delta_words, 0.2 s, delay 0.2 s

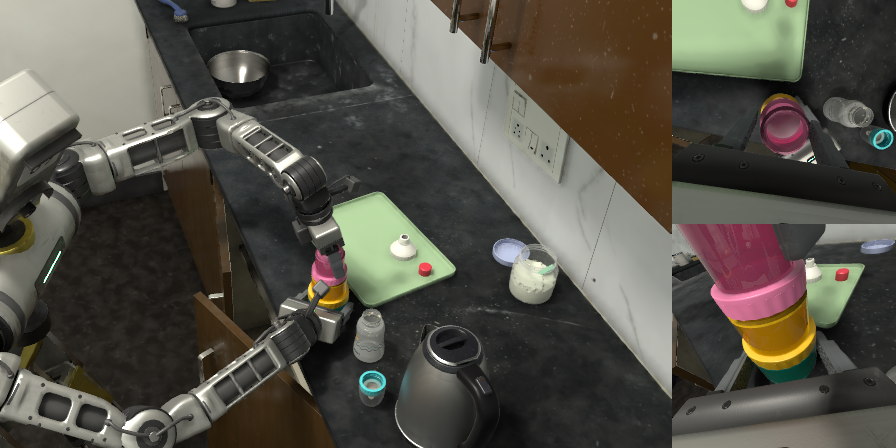R 28 1182 1158, 33 39 86, 93 0 -36, 78. L 31 1071 1164, 25 96 9, 38 -1 -93, 69. Base. Camera 1207, 2 65 76, 100 -4 0

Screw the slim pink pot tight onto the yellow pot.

R right 0 tipaway 0 close 9 L left 1 up 1 tipnear 10 ccw 39 tipleft 12 B500500500
